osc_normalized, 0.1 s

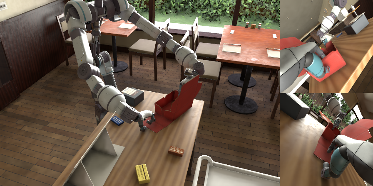R 809 -265 6, 14 24 -96, -2 97 24, 26, tips 23 26 132, 25 91 135, 9 55 93. L 804 116 54, 15 -42 -90, 2 91 -42, 1, tips 23 -46 150, 28 -80 154, 9 -56 78. Base. Camera 1675 -1232 1111, -59 60 -54, 72 69 -1

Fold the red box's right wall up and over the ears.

[-0.004, 0.037, 0.003, 0.000, 0.000, 0.000, 0.55, 0.000, 0.000, 0.000, 0.000, 0.000, 0.000, 0.000, 0.000, 0.000, 0.000, 0.000, 0.000, 0.000, 0.000, 0.000, 1.00, 0.000, 0.000, 0.000, 0.000, 0.000, 0.000, 0.000, 0.000, 0.000, 0.000, 0.000, 0.000]
